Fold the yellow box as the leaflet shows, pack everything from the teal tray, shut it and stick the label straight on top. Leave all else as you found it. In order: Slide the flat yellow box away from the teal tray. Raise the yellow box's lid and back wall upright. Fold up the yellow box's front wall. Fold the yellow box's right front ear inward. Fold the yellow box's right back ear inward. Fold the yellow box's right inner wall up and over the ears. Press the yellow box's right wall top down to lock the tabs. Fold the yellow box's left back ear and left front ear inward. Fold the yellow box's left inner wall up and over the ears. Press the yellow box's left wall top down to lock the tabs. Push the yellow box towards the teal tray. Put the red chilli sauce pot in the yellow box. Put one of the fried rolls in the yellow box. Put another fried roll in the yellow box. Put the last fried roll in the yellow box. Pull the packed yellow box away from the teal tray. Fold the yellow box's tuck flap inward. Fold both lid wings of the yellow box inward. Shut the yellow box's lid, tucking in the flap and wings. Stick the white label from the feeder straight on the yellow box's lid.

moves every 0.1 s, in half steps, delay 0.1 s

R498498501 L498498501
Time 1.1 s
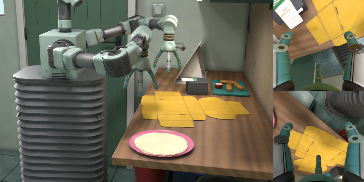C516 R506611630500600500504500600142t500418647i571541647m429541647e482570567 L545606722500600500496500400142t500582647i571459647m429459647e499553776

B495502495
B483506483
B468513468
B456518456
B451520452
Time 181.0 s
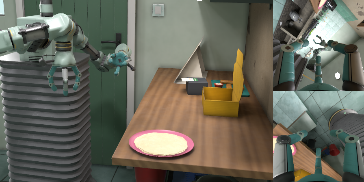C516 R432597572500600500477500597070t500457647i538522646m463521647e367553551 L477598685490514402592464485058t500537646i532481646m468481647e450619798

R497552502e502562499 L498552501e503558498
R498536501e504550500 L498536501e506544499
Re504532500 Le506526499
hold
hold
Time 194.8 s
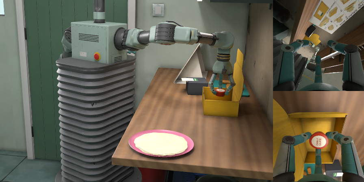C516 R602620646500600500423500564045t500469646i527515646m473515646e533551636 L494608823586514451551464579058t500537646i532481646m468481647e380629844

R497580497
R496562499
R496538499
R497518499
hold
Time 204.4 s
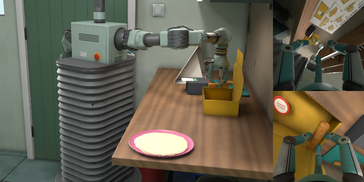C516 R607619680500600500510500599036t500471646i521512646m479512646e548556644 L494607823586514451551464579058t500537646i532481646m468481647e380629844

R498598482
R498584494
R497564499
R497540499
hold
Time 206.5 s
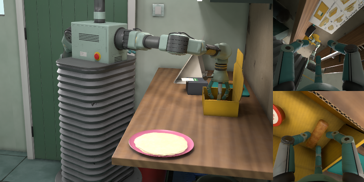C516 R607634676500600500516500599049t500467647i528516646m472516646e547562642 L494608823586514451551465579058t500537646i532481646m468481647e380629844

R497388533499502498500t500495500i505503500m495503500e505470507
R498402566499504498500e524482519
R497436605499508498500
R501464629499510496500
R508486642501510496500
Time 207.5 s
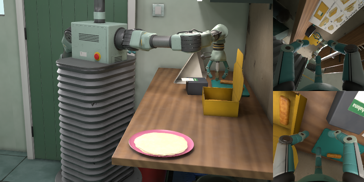C516 R614616713504600499525500597060t500462647i533519646m467519646e565562658 L494608823586514451551465579058t500537646i532481646m468481647e380629844

R602504606500514494500
R607502602500512494500
R610502599500514494500e566534644
R609502597500512494500
R608502595500512494500
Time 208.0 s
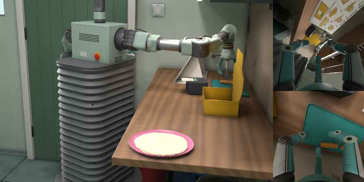C516 R634617733506600499534499594060t500462647i533519646m467519646e580571682 L494608823586514451551465579058t500537646i532481646m468481647e380629844

R605502592499512492500
R592500580499510492500e526482656
R574500565500508494500e516474639
R546496541500506494500
R524494519
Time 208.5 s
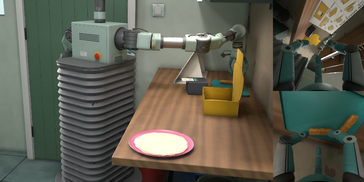C516 R653619750509600498540498592060t500462647i533519646m467519646e588570712 L494607823586514451551464579058t500537646i532481646m468481647e380628844

hold
hold
hold
hold
R496524499
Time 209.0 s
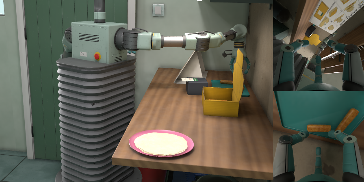C516 R655618751510599498541497591060t500462647i533519646m467519646e588569718 L494608823586514451551464579058t500537646i532481646m468481647e380629844

R493552498
R492578496
R492588496
R495582498
R495570498t500504500i497498500m503498500
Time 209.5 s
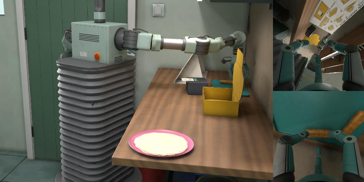C516 R654630751510599498541497591060t500462647i533519646m467519646e588574716 L494608823586514451551465579058t500537646i532481646m468481647e380629844

R496546499t500505500i496498500m504498500
R497526499t500505500i496498500
R498508501t500505500i496498500m504498500
Rt500505500i496498500m504498500
Rt500505500i496498500
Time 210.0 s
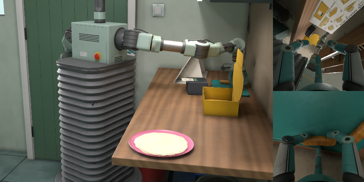C516 R654638751510599498541497591049t500468647i529517646m471517646e587579716 L494608823586514451551465579058t500537646i532481646m468481647e380629844

Rt500505500i496498500m504498500
Rt500501500i496498500m499500500
Rt500499500i496497500
Ri496497500
Ri496497500
Ri495498500
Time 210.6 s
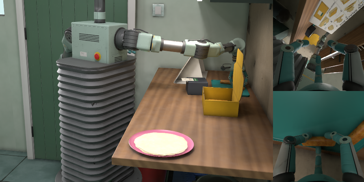C516 R655638751510599498541497591044t500471647i524513647m472516647e587579716 L494608823586514451551465579058t500537646i532481646m468481647e380629844

Ri495498500
Ri495498500
Rt500502500i498499499m502500500
Rt500504499i495498498m505498499
hold
Rt500504499i495498498m506497499
Rm505498499
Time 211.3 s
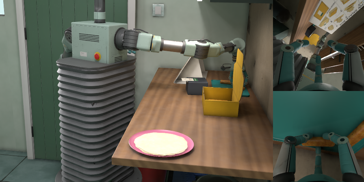C516 R655638751510599498541497591038t500474646i519510647m472515647e587579716 L494608823586514451551465579058t500537646i532481646m468481647e380629844

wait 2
R496474499
R497450499
R497416499
R494392494500498500500
R474386480500488500500
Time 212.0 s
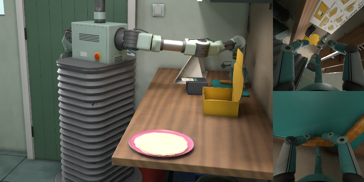C516 R655633751511599498541497591035t500475646i519509646m473515647e587576716 L494608823586514451551465579058t500537646i532481646m468481647e380629844

R451396458500476500500
R421428433500462500500
R401458414500454500500
R388480406498448501500
R383490404498444501500
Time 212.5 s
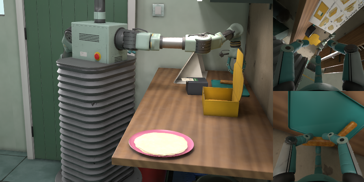C516 R646616743511599500527497596035t500475646i518509646m473515647e586569699 L494608823586514451551465579058t500537646i532481646m468481647e380629844

R381492404499442503500
R382494402501442502500
R385494399501442502500
R388494395501442502500
R399496390501444502500e407478382
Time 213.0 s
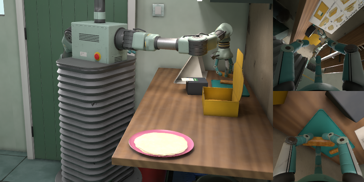C516 R624615725511599504490498599035t500475646i518509646m473515647e573567669 L494608823586514451551465579058t500537646i532481646m468481647e380629844

R413496380499444503500e402484391
R433498371501448502500
R449498363499450503500
R464500358501454502500
R475500354500456500500
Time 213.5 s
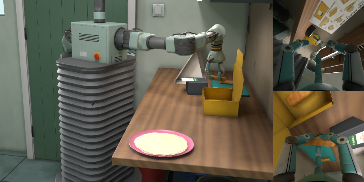C516 R609615702508599507455497589035t500475646i518509646m473515647e555563648 L494607823586514451551464579058t500537646i532481646m468481647e380629844

R483500351500458500500
R487502352500460500500e428480460
R490506353498460501500e437488467
R491516361498462501500e451494475
R491546393497470499500
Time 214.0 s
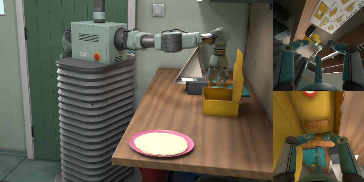C516 R605616674505599509432497573035t500475646i518509646m473515647e539559638 L494608823586514451551465579058t500537646i532481646m468481647e380629844

R493574426499480498500
R495594462
R497596484
R498582494
R497564499
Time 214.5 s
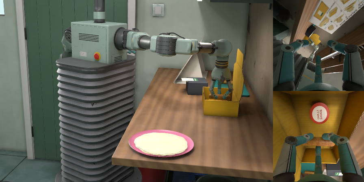C516 R604629659504599510422497563035t500475646i518509646m473515647e534563635 L494608823586514451551464579058t500537646i532481646m468481647e380629844

R497538499
hold
hold
hold
hold
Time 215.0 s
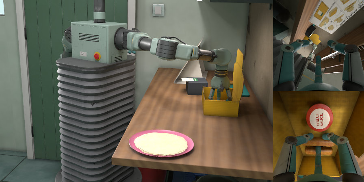C516 R605638659505599509422498563035t500475646i518509646m473515647e535566635 L494608823586514451551465579058t500537646i532481646m468481647e380629844

Rt500499500i498500499
Rt500496500i503503500m502500499
Rt500493501i508506501m499501500
Rt500493500i510507500m498502500
Rt500495500i508506500
hold
Ri502501500
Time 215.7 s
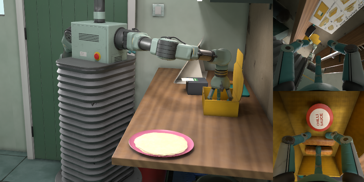C516 R605638659505599509422498563048t500468646i527516646m472516646e535566635 L494608823586514451551465579058t500537646i532481646m468481647e380629844

hold
R498484501e500502500
R498462501e500492500
R498430501e496474499
R496400501e494456500
R498388518500496500500t500493500i506503500m494504500e499448504
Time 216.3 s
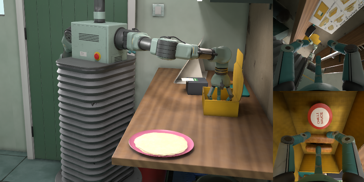C516 R605634659505599509423498563051t500467646i529517646m471516646e535565635 L494607823586514451551464579058t500537646i532481646m468481647e380628844

R499392549499490498500e512454510
R501418587499484498500m495503500e529472517
R504450619499480498500
R507478638501478497500
R506492647501476497500
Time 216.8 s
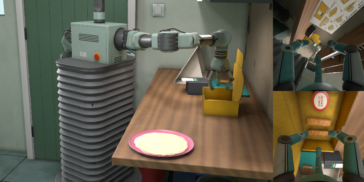C516 R605616669505599509419499558064t500460646i535519646m466520647e537558637 L494607823586514451551464579058t500537646i532481646m468481647e380629844

R506498649501476496500
R509498650501474496500
R513498650501474496500e588522562
R523498647501472496500
R533498645501472496500
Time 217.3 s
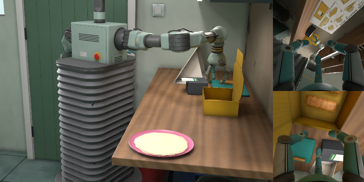C516 R607616698505599510410501544064t500460646i535520646m466520647e551559645 L494608823586514451551465579058t500537646i532481646m468481647e380629844

R546500641501470496500
R555500637501470496500
R565502634500468494500
R570500632502468493500
R572502629502468493500
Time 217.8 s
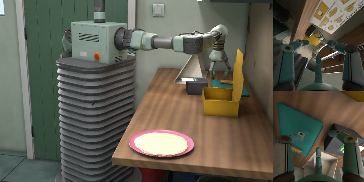C516 R616616725506599511403503526064t500460646i535520646m466520647e569565663 L494608823586514451551465579058t500537646i532481646m468481647e380629844

R574500629502468493500
R574500629500468494500
R574500629500468494500
R574500629500468494500
R574500629500468494500
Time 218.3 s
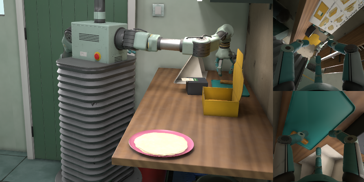C516 R631617750507599513400506504064t500460646i535520646m466520647e583572689 L494608823586514451551465579058t500537646i532481646m468481647e380629844

R573500627499468492500
R566500614499472492500
R556498597500476494500
R539498569500482494500
R522496539
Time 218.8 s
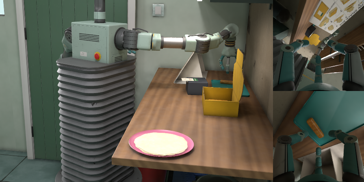C516 R645618773507599514402509484064t500460646i535520646m466520647e588571720 L494608823586514451551465579058t500537646i532481646m468481647e380629844

hold
hold
hold
hold
hold
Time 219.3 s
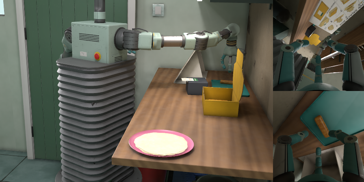C516 R648618778508599515403511479064t500460646i535520646m466520647e587569728 L494608823586514451551464579058t500537646i532481646m468481647e380629844

R496524501
R496552501500498500500
R496580501
R496588501
R496582501500498500500
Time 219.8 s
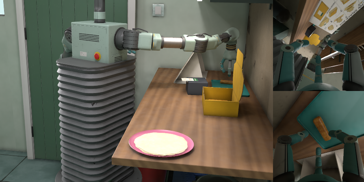C516 R648626779508599514403511479064t500460646i535520646m466520647e587573728 L494608823586514451551465579058t500537646i532481646m468481647e380629844

R496570499t500503500i497498500m503498500
R495546498t500504500i496498500m504498500
Rt500504500m504498500
R497508497t500504500i496498500m504498500
Rt500504500i496498500m504497500
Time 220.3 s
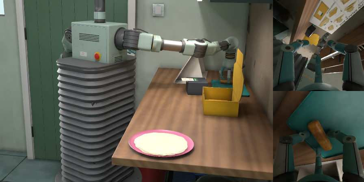C516 R648637779508599514403511478056t500464646i532518646m469518647e586580729 L494608823586514451551465579058t500537646i532481646m468481647e380629844

Rt500504500i496498500m504498500
Rt500501500i498499500
Rt500503500i496498499m504498499
Rt500504500i496498500m504498500
Rm504498500
Rt500504500i501501500m504498500
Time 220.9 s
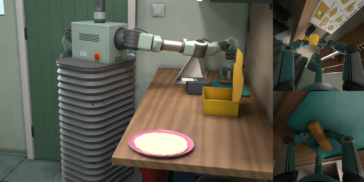C516 R648638779508599514403511478046t500469646i527515646m474515646e586580729 L494608823586514451551465579058t500537646i532481646m468481647e380629844

Rt500504500i501501500m504498500
Rt500504500m505497500
Rt500504500
Rt500505500m505497500
Rt500505500m505497500
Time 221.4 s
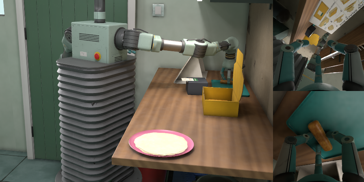C516 R648638779508599514403511478040t500474647i529516647m478512647e586580729 L494608823586514451551465579058t500537646i532481646m468481647e380629844

Rt500505500m506497500
Rt500499500m506497499
Rm507497499
Ri499500500m507497499
Ri499500500
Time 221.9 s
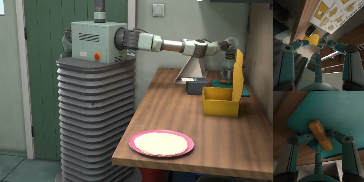C516 R648638779508599514403511478036t500476647i529517647m482509647e586580729 L494608823586514451551465579058t500537646i532481646m468481647e380629844

Rm507497499
Rm507497499
Rm508497499
Rm508497499
Ri498500500m509497498
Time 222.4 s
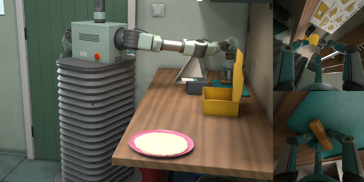C516 R648638779508599514403511478034t500475647i531517647m486506648e586580729 L494608823586514451551465579058t500537646i532481646m468481647e380629844

Ri498500500m509496498
Rt500504499i494498499m508497496
Ri493497498m508497495
hold
hold
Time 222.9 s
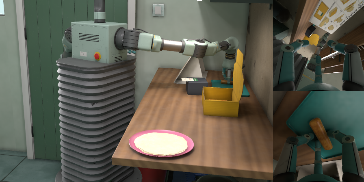C516 R648638779508599514403511478029t500478646i531517647m491503648e586580729 L494608823586514451551465579058t500537646i532481646m468481647e380629844

hold
hold
hold
Rm505500498
hold
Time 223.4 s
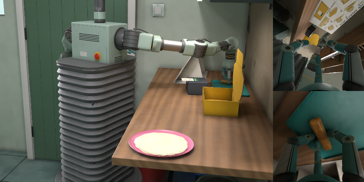C516 R648638779508599514403511478027t500479646i531516647m491502646e586580729 L494608823586514451551465579058t500537646i532481646m468481647e380629844

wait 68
R495476498
R495456498
R497438499
R496434499
R496450499
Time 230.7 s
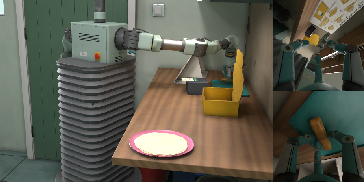C516 R648633778508599514403511478027t500479646i531516647m491502646e587578728 L494608823586514451551465579058t500537646i532481646m468481647e380629844

hold
hold
hold
hold
hold
hold
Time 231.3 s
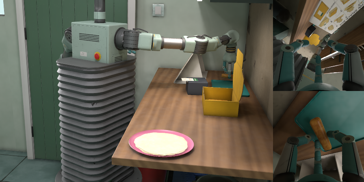C516 R648628778508599514403511478027t500479646i531516647m491502646e587574728 L494608823586514451551465579058t500537646i532481646m468481647e380629844

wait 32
R496468499
R494442494500502500500
R478422469500514500500
R461424438499526498500
R440444404499542498500
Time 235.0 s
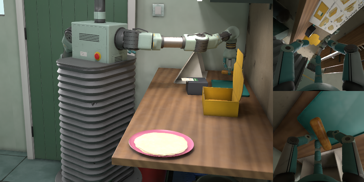C516 R647620777508599514402511481027t500479646i531516647m491502646e587571726 L494608823586514451551465579058t500537646i532481646m468481647e380629844

R427466384500550500500
R419484374501556502500
R418492370501558502500
R415494369501560502500
R415496369501560502500
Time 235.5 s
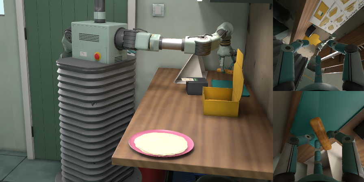C516 R634615755513599511402512514027t500479646i531516647m491502646e585571697 L494608823586514451551464579058t500537646i532481646m468481647e380629844

R414494367501560502500
R416494366500560500500
R416494366500560500500
R419496368501560502500e423466385
R428496364501558502500
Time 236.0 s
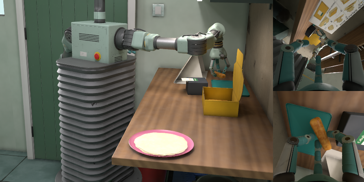C516 R619614729517598505415512551027t500479646i531516647m491502646e574567669 L494608823586514451551464579058t500537646i532481646m468481647e380629844

R438496361501556502500
R452498354501552502500
R466498351499548503500
R480498348498544501500e413486429
R490500348498540501500
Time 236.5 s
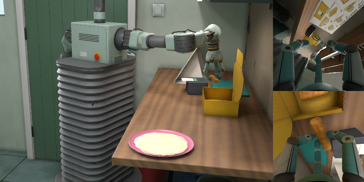C516 R609615702517599499438511578027t500479646i531516647m491502646e556561649 L494608823586514451551465579058t500537646i532481646m468481647e380629844

R499500348500540500500
R502504351500538500500
R503522365500532500500
R501544389500526500500
R500566428500518500500
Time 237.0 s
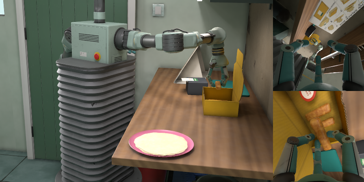C516 R609617674516599495460511591027t500479646i531516647m491502646e541559639 L494608823586514451551464579058t500537646i532481646m468481647e380629844

R499576462e491532493
R497570486e499534496
R499556496
R498534501
hold
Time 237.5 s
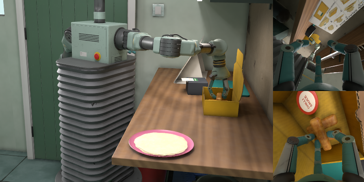C516 R609630667515599495465511593027t500479646i531516647m491502646e538564637 L494607823586514451551464579058t500537646i532481646m468481647e380629844

hold
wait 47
R497498499
hold
R497500499t500496500i496499499m498505500
Rt500489501i499501500m485512501
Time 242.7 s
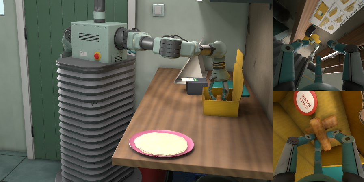C516 R609632667515599494465511593027t500479646i531516647m491502646e539565637 L494608823586514451551465579058t500537646i532481646m468481647e380628844

Rt500484501i502503500m477516501
Rm478515500
Rt500492500m486509500
Rm494504499
hold
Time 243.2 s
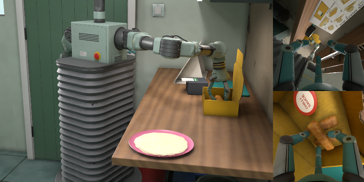C516 R609632667515599494465511593059t500463647i532519647m468519647e539565637 L494608823586514451551465579058t500537646i532481646m468481647e380628844

R498492501
R496474499
R494450500t500501500i498499500m501499500
R489420500i499500500
R482398504
R469388520e484456497
